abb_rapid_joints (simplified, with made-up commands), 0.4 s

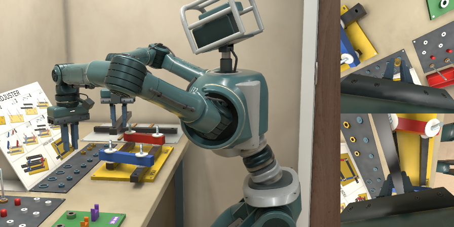R joints 114 20 -94 101 -67 90 -16, 395 -25 140, 0 0 -100, -99 -10 0, 25. L joints 132 46 -125 99 -63 84 5, 457 250 136, 0 0 -100, 62 78 0, 16. Torso joints 248. Base. Camera -96 1515 516, 19 -96 -21, -98 -19 -2
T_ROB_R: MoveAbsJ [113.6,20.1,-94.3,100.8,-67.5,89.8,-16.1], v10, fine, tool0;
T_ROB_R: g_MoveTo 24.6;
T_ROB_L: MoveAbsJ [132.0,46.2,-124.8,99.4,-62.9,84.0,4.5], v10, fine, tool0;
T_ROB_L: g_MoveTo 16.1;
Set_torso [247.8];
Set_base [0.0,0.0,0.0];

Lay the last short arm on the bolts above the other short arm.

T_ROB_R: MoveAbsJ [113.3,15.8,-94.9,98.2,-67.6,88.4,-9.8], v80, fine, tool0;
T_ROB_R: g_MoveTo 12.7;
T_ROB_L: MoveAbsJ [131.6,46.4,-124.1,99.2,-63.2,84.3,54.3], v10, fine, tool0;
T_ROB_L: g_MoveTo 6.8;
Set_base [0.0,-0.1,0.0];
